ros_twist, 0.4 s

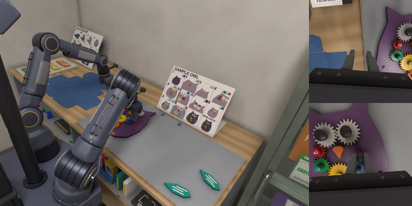R 544 14 60, 20 0 -98, 0 -100 0, 17. L 562 266 112, 21 -4 -98, -17 -99 0, 29. Base. Camera -141 -694 799, 65 53 -55, 67 -74 7

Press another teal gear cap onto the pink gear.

right_twist: {linear: {x: -0.001, y: -0.002, z: 0.002}, angular: {x: -0.01, y: 0.00, z: -0.01}}
right_gripper: {position: 0.027}
left_twist: {linear: {x: -0.001, y: 0.000, z: 0.001}, angular: {x: 0.00, y: 0.00, z: 0.00}}
left_gripper: {position: 0.029}
cmd_vel: {linear: {x: 0.000, y: 0.000}, angular: {z: 0.000}}
